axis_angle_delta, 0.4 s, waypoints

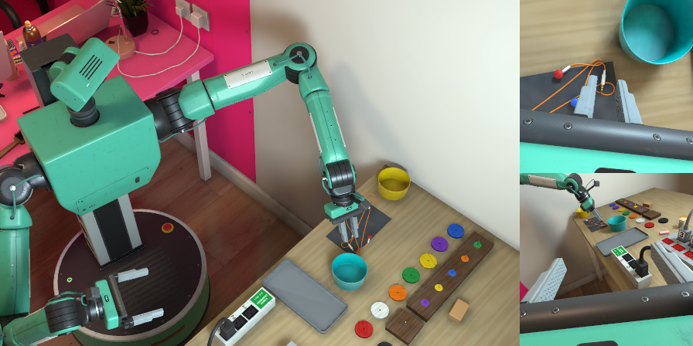R 557 -84 1003, 17 97 -19, 98 -18 -1, 110. L 607 513 810, 39 -4 -92, -13 -99 -1, 24. Camera 1368 -279 2396, -54 34 -77, 56 83 -2

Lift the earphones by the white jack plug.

right position: 0.0 0.0 0.0; rotation: 0.69 -0.71 0.15 0.1
left position: 0.1 -0.1 -0.4; rotation: 0.20 -0.98 0.01 0.2
